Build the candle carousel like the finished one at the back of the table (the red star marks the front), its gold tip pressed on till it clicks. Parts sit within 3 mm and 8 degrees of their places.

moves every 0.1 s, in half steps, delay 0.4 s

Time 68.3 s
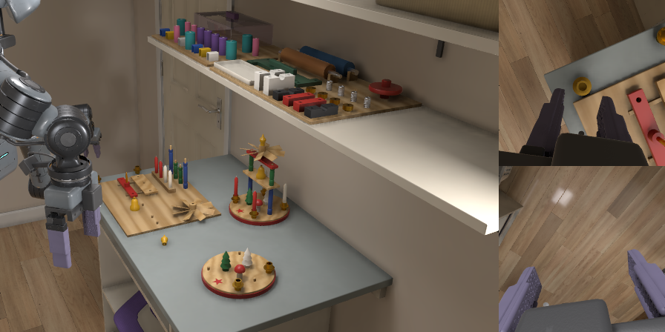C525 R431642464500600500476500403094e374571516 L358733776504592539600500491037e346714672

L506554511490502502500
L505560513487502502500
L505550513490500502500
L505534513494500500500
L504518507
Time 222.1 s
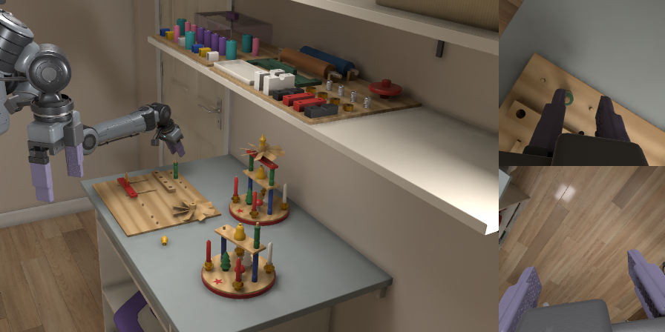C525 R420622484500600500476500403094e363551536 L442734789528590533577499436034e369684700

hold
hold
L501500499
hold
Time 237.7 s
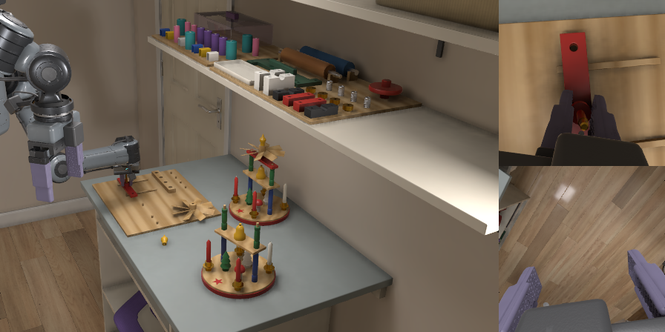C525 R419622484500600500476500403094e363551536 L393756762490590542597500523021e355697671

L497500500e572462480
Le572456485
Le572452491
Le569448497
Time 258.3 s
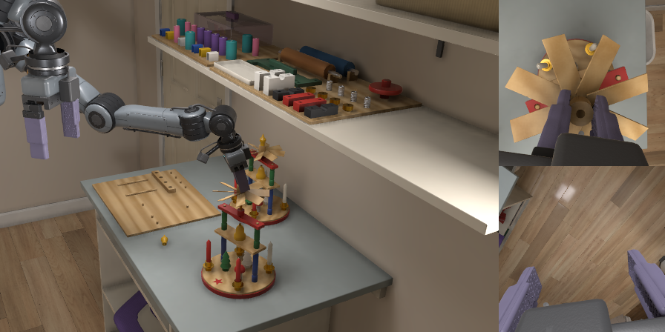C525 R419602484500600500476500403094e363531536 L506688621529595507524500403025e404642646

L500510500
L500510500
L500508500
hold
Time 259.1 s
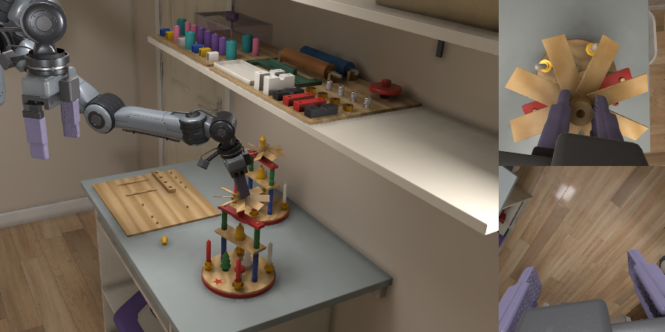C525 R419602484500600500475500403094e363531536 L506692621529595507524500403025e404642646

L500506500
L500510500
L500510500
L501510501
L500512500
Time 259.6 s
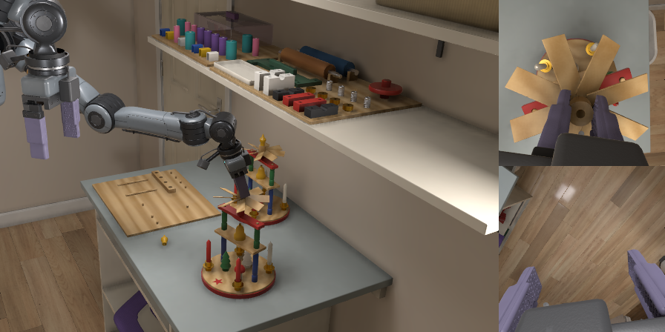C525 R420602484500600500476500403094e363531536 L506692621529595507524500403025e404642646

L500510500
L500510500
L500510500
L500512500
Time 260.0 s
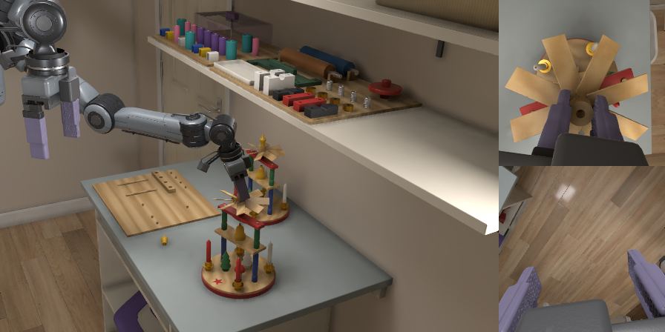C525 R420602484500600500476500403094e363531536 L506695621529595507524500403025e404642645

L500512500
L500510500
L500510500
hold
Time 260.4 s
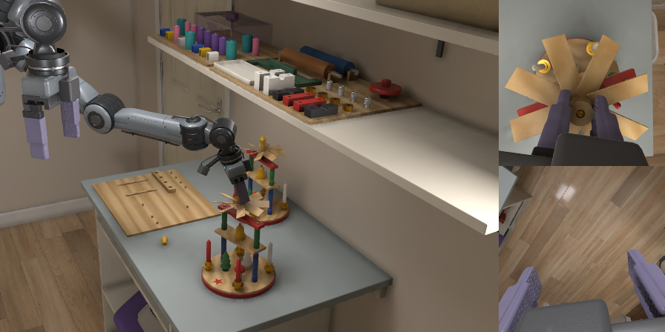C525 R420602484500600500476500403094e363531536 L506697621529595507524500403025e404642645

L500502500
hold
hold
L500500500500500500513
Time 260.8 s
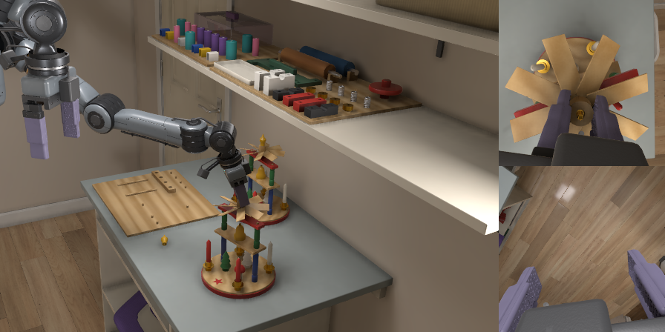C525 R420602484500600500476500403094e363531536 L506699621529595507524500403025e404642645

hold
hold
hold
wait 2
L500490500
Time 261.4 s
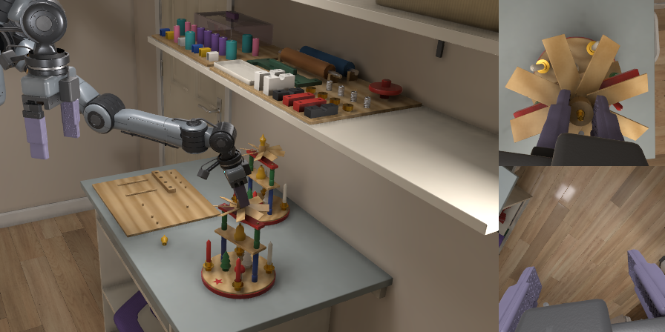C525 R420602484500600500476500403094e363531536 L506700621529595507524500403033e404642645

L500472500
L492462509500502500503
L475464520501504501500
L451478537503510503500
L432492549506520503500
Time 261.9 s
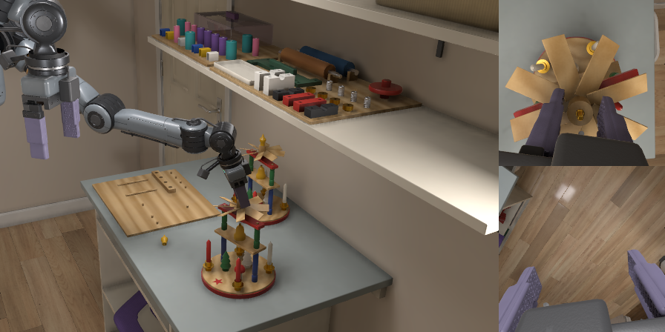C525 R419602484500600500476500403094e363531536 L506699621529595507524500403038e404642645

L425504556509528503500
L432510551508534500500
L443510545508536497500
L446512543510536495500
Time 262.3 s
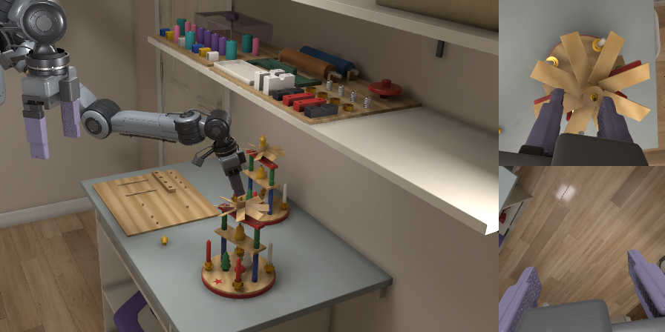C525 R420602484500600500476500403094e363531536 L500692626529596507520501402041e399650650

L450514541511536494500
L449516540510534493500
L450518538510534493500
L449522540513534495500
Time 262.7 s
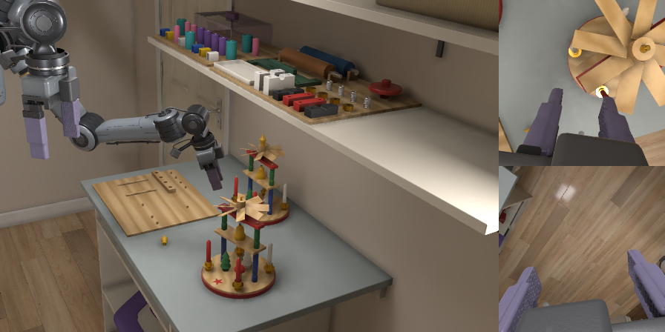C525 R419602484500600500476500403094e363531536 L485693637531595505495507400041e385664661

L450526538513534498500
L451532537514534502500
L454538534514532505500
L454540534513532510500
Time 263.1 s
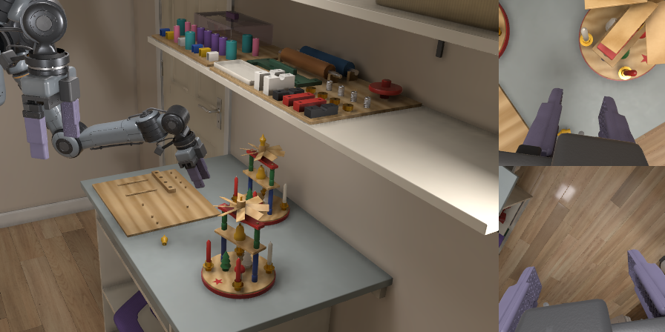C525 R419602484500600500476500403094e363531536 L474696646537593504470516406041e370672667

L457542531512532514500
L462544525510530515500
L467546524509530517500
L468550522508530518500
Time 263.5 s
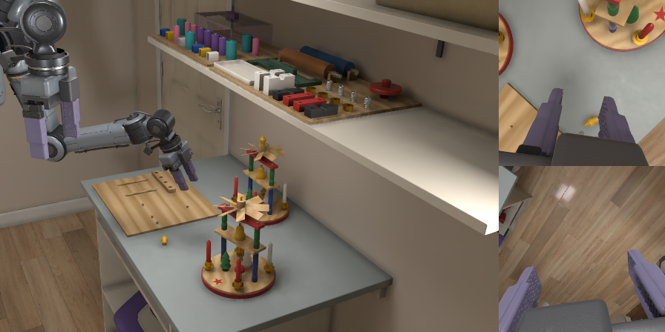C525 R419602484500600500475500403094e363531536 L463703654537593504446525419041e357677670

L469552518506530520500
L474552516506530520500
L476554513503530520500
L479556513503530520500
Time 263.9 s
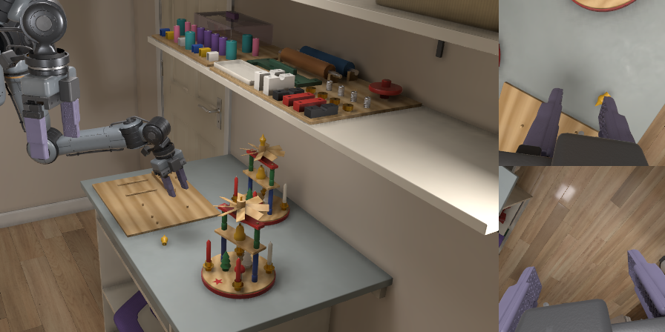C525 R419602484500600500475500403094e363531536 L454713660528596503426523437041e351678667

L482562510502532518500
L485572510499532516500
L485580507497528511500
L485582507499522507500
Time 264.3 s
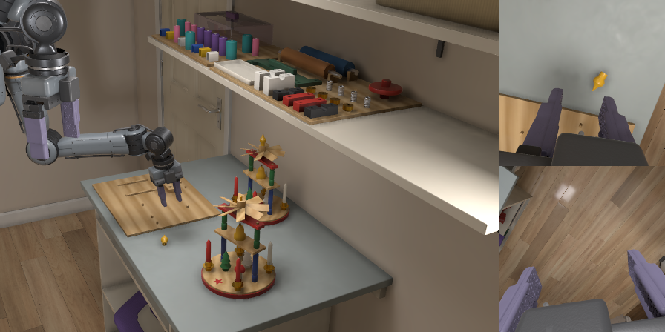C525 R420602484500600500475500403094e363531536 L448725664513599502410513457041e351678665

L489570509500516503500
L493550507
L496530504500502500500
L497512500
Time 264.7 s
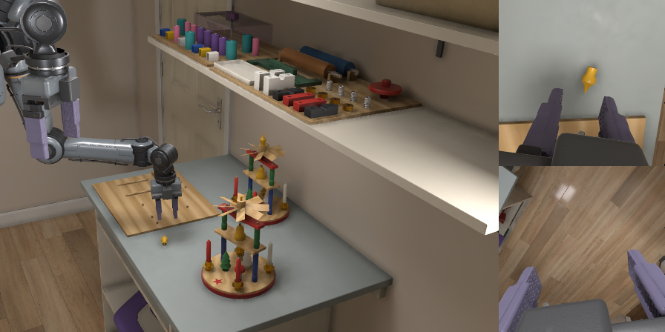C525 R420602484500600500476500403094e363531536 L444741666502600500402502480041e355677667

hold
hold
L500500500
L499508501
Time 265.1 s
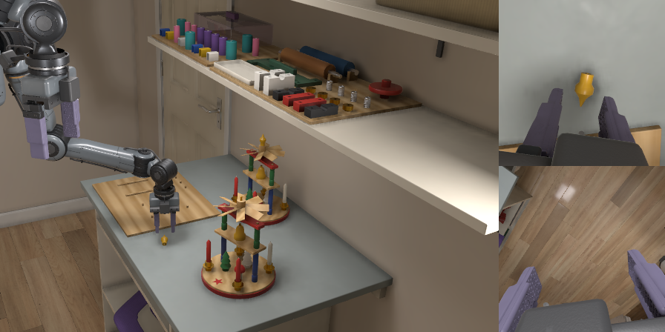C525 R420602484500600500476500403094e363531536 L442753667500600500401500487041e356677672

L497522500497500500500
L496532502497502500500
L499534501
L500530500499502499500
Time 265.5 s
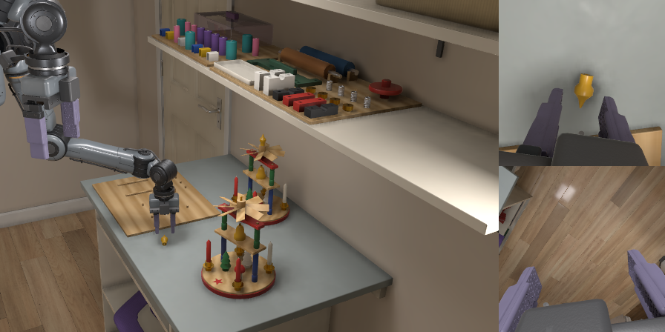C525 R420602484500600500476500403094e363531536 L442753667500600500401500487041e356677672

L500524500
L499516501
hold
hold
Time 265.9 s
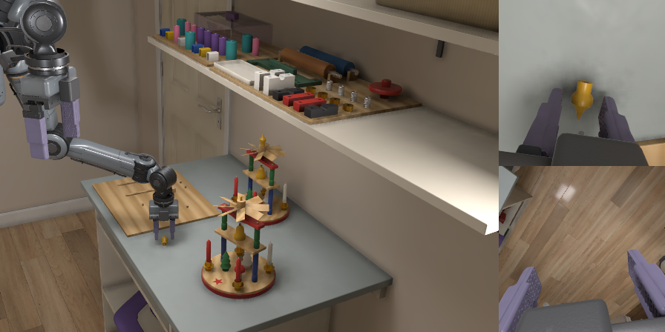C525 R420602484500600500475500403094e363531536 L442760667500600499401500488041e357676673

L500500500500500500460
hold
hold
hold
hold
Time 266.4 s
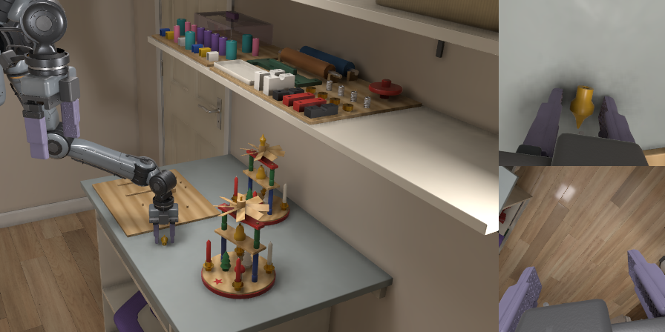C525 R420602484500600500476500403094e363531536 L441763668500600498401500489041e358676674

hold
hold
hold
L499482499
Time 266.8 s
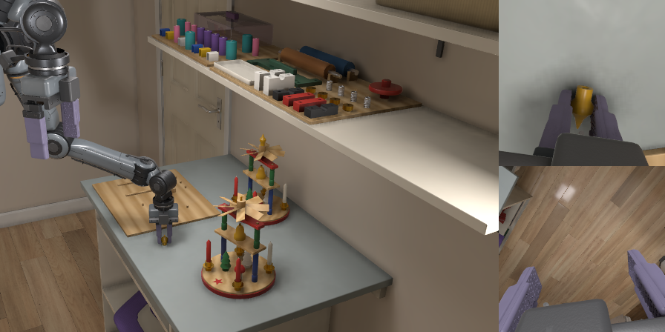C525 R420602484500600500476500403094e363531536 L441763668500600498401500489023e358676674

L500460500
L501436501503504497500
L504416501507510493500
L506410500512518487500
L508412500516524483500
L511422500518526481500
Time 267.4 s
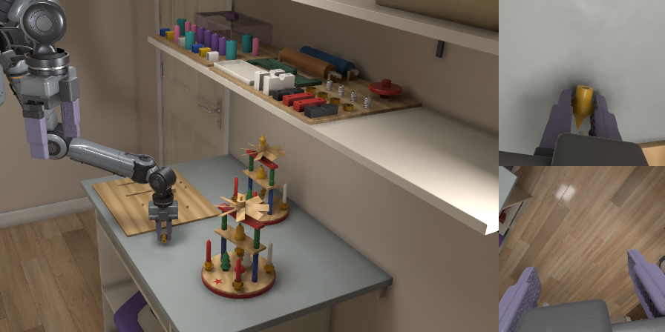C525 R419602484500600500476500403094e363531536 L441759668501600498401500489023e357676673

L515432495519526482500
L520438491519524482500
L522440488519524482500
L525442485521524484500
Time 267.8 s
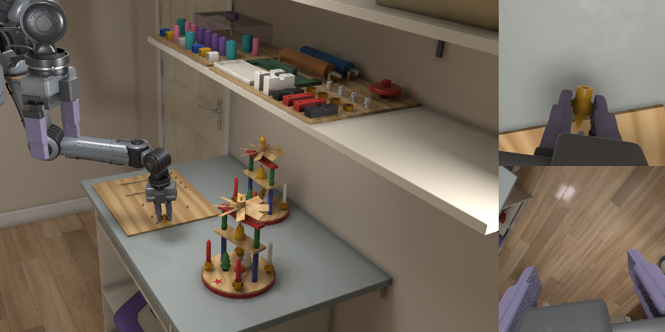C525 R419602484500600500475500403094e363531536 L443739668511599506401511502023e350678675

L529444484521524484500
L533448479521524484500
L536450476521524484500
L539452473521522484500
